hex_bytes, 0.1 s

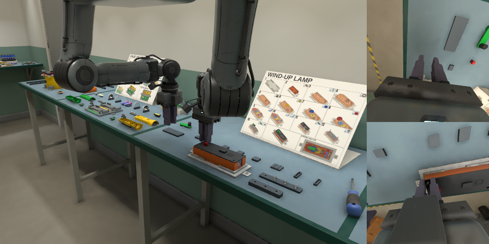R 83 387 899, 0 100 0, 71 0 -71, 15. L -51 354 998, 0 100 0, 70 0 72, 23. Base. Camera 1245, 0 34 94, 100 0 0

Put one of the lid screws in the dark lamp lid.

800800800800800800C17800800800800800800C18800800800
